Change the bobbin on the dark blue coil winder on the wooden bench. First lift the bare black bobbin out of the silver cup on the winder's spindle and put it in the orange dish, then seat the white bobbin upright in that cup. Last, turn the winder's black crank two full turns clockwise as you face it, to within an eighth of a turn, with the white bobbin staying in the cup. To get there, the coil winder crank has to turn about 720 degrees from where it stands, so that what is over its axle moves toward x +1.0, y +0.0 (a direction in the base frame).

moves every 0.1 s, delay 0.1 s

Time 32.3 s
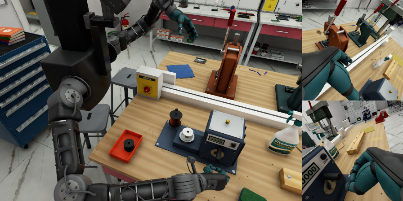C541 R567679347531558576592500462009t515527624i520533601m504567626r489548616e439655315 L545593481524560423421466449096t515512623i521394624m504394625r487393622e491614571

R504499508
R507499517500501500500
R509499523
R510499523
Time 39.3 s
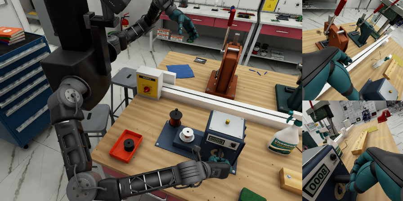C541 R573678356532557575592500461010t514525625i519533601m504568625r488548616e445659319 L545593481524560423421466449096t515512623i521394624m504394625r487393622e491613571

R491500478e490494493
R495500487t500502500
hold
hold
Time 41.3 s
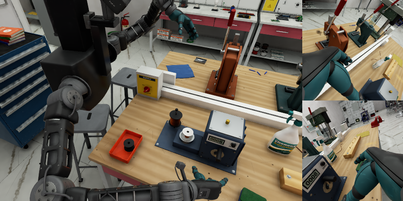C541 R555666334532557575592500461072t515488623i516605624m506543575r490540566e427647309 L546593481524560423421466449096t515512623i521394624m504394625r487393622e491613571

hold
hold
hold
hold
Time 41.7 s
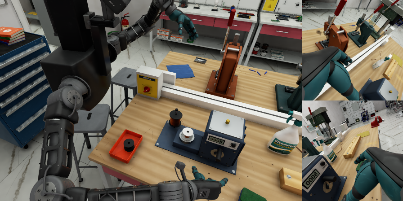C541 R555666334532557575592500461072t515488623i516605624m506543575r490540566e427647309 L545593481524560423421466449096t515512623i521394624m504394625r487393622e491613571

hold
hold
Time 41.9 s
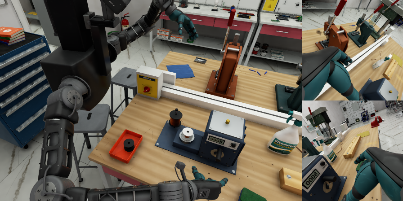C541 R555666334532557575592500461072t515488623i516605624m506543575r490540566e427647309 L545593481524560423421466449096t515512623i521394624m504394625r487393622e491613571

hold
hold
hold
hold
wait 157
done
